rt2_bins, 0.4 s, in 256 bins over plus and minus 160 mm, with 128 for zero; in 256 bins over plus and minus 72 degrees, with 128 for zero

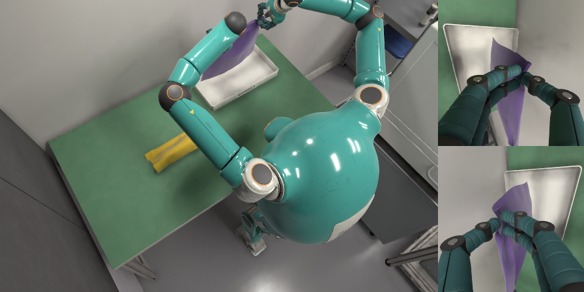R 548 -220 286, 49 -1 -87, -87 1 -49, 0, tips 0 -23 144, 12 -6 144, -12 -6 144. L 547 15 283, 49 -1 -87, 87 1 49, 0, tips 0 21 144, 12 6 144, -12 7 144. Base. Camera -165 515 1201, 36 -27 -89, -57 -82 2

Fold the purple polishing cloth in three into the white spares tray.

0 143 128 102 128 127 128 255 128 128 128 128 128 128 128 128 128 144 128 102 128 127 128 254 128 128 128 128 128 128 128 128 128 128 128 128
